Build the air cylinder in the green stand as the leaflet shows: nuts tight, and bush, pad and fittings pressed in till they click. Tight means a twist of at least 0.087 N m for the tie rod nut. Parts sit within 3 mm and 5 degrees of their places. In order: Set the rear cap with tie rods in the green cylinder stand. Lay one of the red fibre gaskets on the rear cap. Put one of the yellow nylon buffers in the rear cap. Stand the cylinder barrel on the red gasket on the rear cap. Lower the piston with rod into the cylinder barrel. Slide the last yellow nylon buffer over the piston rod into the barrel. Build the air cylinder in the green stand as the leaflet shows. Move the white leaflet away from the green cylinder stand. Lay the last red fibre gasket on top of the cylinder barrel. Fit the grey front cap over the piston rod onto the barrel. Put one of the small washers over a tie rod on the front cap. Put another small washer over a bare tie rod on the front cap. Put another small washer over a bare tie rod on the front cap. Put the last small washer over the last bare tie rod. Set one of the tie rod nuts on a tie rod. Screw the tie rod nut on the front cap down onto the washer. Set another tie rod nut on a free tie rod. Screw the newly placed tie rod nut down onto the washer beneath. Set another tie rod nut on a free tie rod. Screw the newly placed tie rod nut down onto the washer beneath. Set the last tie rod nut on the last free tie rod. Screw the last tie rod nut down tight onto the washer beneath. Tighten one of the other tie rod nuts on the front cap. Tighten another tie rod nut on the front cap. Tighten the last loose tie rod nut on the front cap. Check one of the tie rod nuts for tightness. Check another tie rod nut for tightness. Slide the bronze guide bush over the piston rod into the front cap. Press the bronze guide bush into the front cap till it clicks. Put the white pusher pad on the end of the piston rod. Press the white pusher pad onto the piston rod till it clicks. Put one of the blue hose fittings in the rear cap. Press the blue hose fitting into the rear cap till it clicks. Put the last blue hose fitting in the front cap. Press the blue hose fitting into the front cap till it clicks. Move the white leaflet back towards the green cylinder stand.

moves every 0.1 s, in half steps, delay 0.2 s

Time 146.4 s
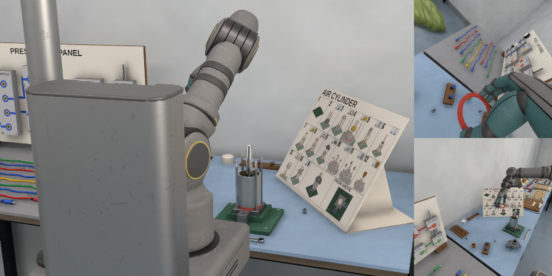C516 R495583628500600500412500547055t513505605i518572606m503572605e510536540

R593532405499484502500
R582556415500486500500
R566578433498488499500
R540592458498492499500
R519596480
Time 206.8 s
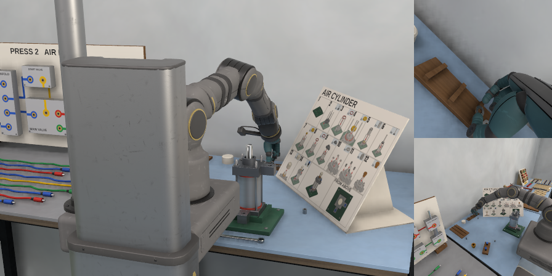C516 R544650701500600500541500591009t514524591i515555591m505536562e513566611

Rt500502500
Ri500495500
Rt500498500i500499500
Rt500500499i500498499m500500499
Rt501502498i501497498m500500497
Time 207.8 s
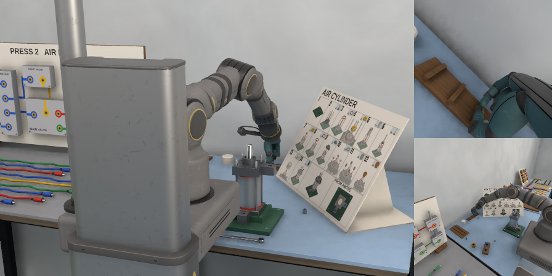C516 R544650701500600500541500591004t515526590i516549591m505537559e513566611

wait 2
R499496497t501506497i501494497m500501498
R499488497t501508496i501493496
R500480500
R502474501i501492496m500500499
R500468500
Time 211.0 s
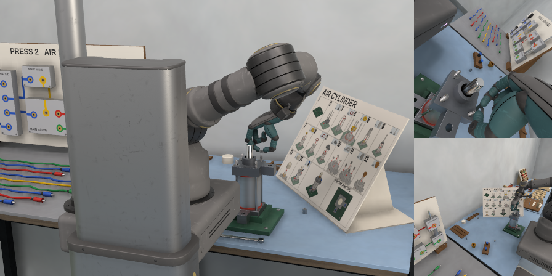C516 R528611606500600500419500558004t515526590i515549592m505537553e528546521

R498510504
hold
hold
hold
hold
R501504503
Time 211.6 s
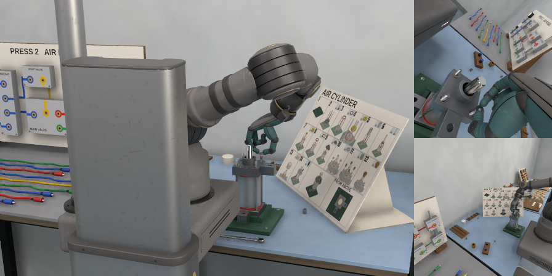C516 R528612607500600500419500558004t515526590i515549592m505537553e528547522

R501508503
R501510503
R500510500
R500508500
R500508500
hold
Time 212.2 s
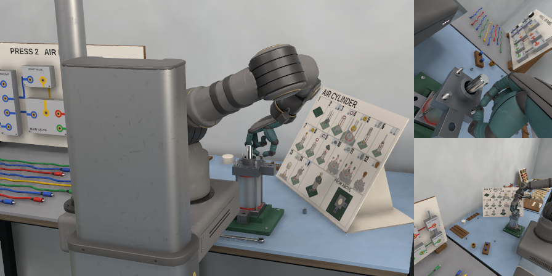C516 R528614607500600500419500558004t515526590i515549592m505537553e529547522

hold
hold
R501508503
R501514503
R499514502
R500508500
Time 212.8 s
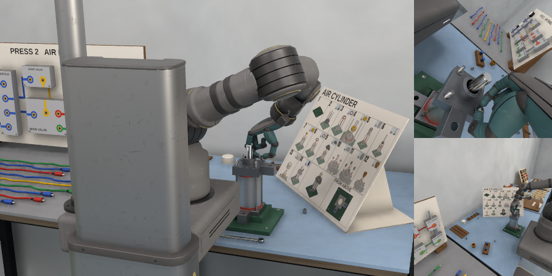C516 R528616607500600500419500558004t515526590i515549592m505537553e529547522

hold
hold
hold
Rt500506498i501494497
Rt500502499i500498499
Rt500499500i500501500
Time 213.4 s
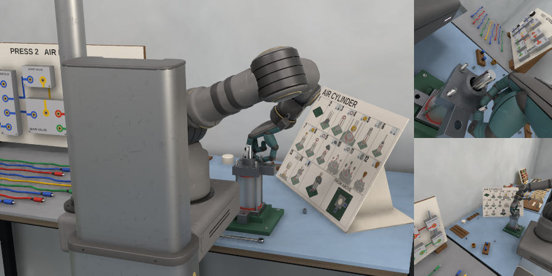C516 R528617607500600500419500558004t515526590i515549592m505537553e530548522

Rt500498500i500502500
Rt500497500i500503500
Rt499495500i499506500m500499503
Rt500497500m500500505
Rt500499500m500499506
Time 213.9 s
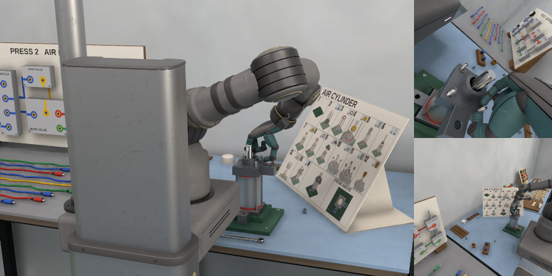C516 R528617607500600500419500558008t515524590i515551592m505537553e530548522

Ri500502500m500500505
Rm500500504
Rm500500503
hold
hold
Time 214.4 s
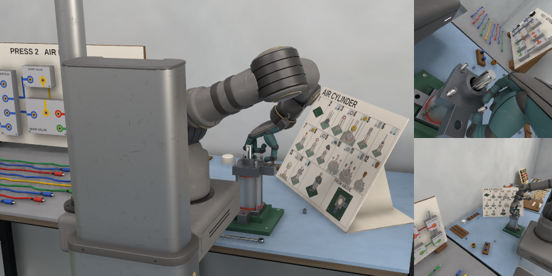C516 R528617607500600500419500558011t515523590i514556592m505536561e530548522

R499484502
R499468502
R499454502
R502452505500502500500
R507460525499510502500
R513472551499522502500
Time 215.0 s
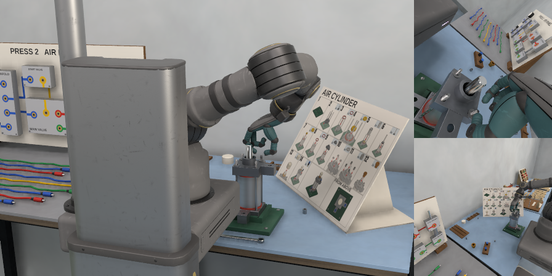C516 R528612607500600500419500558011t515523590i515557592m505536562e528546522

R521488592500538500500
R529504621500552500500
R534516643500560500500
R537526653500566500500
R537532657501568498500e516482624
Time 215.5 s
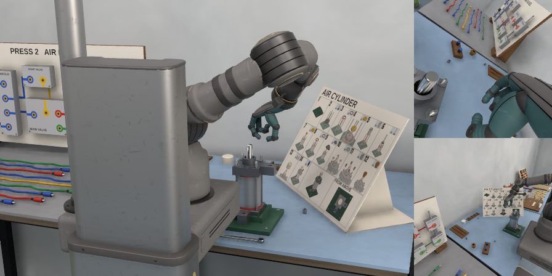C516 R532608622500600499434500575011t515523590i515557592m505536562e530542530

R537538657501568498500e506484633
R537542653503566499500e495490639
R536544648503564497500e482492644
R535546641502562496500e469502643
R534548634502560496500
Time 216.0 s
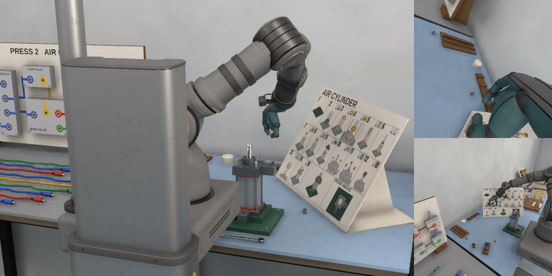C516 R539615655498600499477501597011t515523590i515557592m505536562e534539557

R532554629501558498500
R531560626501556498500
R529572621501552498500
R527578610502548496500
R520578580502536496500
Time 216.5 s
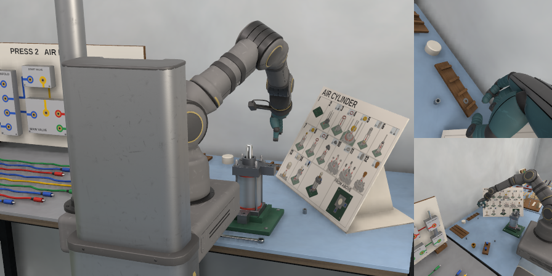C516 R546627684498600499520502598011t515523590i515557592m505536562e526543588

R511568550502522496500
R506544522502510496500
hold
R502506501501502498500
R501502498
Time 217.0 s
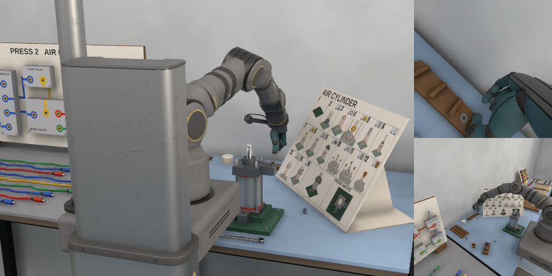C516 R549641698499600500540501592011t515523590i515557592m505536562e517559606

hold
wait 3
R503500499
hold
hold
hold
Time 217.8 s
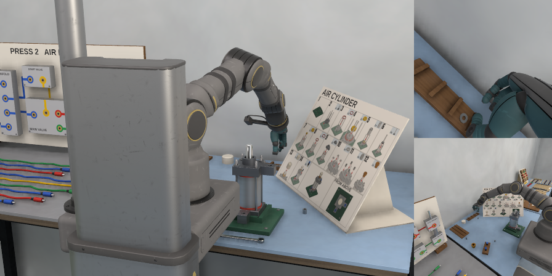C516 R549641698500600500541500591011t515523590i515557592m505536562e517560606

R498526499
R498550499
R499558497
R501544498
R501530498
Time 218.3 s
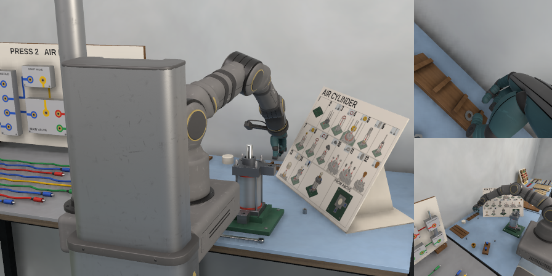C516 R549646698500600500540500591011t515523590i515557592m505536562e517562607

R500520500
R500512500
hold
hold
Rt500503500i500498500
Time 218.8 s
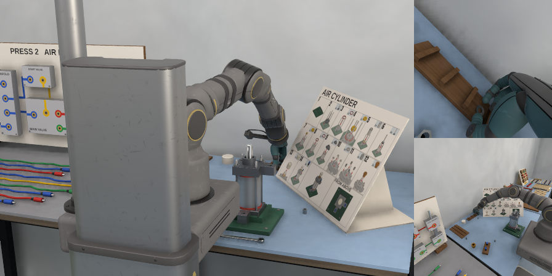C516 R549652697500600500541500591011t515523590i515556591m505536562e517567608

Rt500505500i500496500
hold
Ri500496501
Ri500496501
Rt500501500i501495500
Rt500501500i501495500
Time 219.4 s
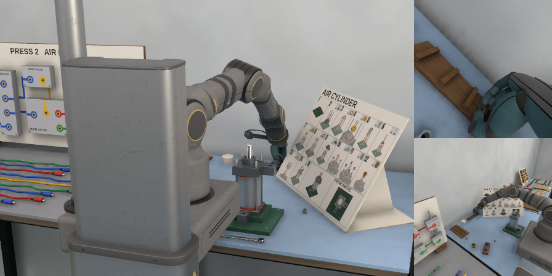C516 R549652697500600500541500591005t515527590i515553591m505536562e517567608

Rt500502500i501495500
Rt500499500i500499500
Rt500502498i500497498m500500499
Rm500500497
Rt501504498i501496498
Rm500500497
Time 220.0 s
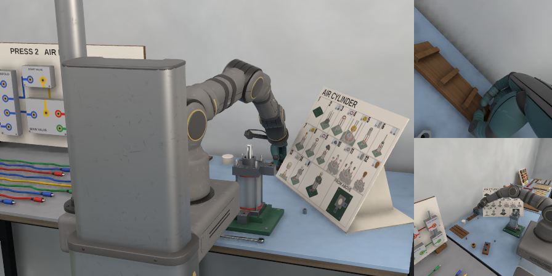C516 R549652697500600500541500591003t515527591i515550592m505536562e517567608

Rm500500497
Ri500496499
Rm500500497
R500500500t500505498i500495498
R500494500t500508497i501493497m500500498
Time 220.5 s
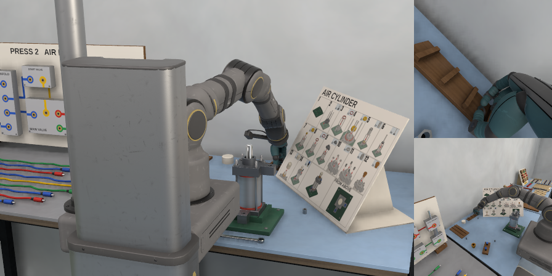C516 R549652697500600500541500591003t515527590i515550591m505536557e517567608

R500486500m500501498
R500478500
R502472501t501508496i502492496m500501498
R503456499
R502436501
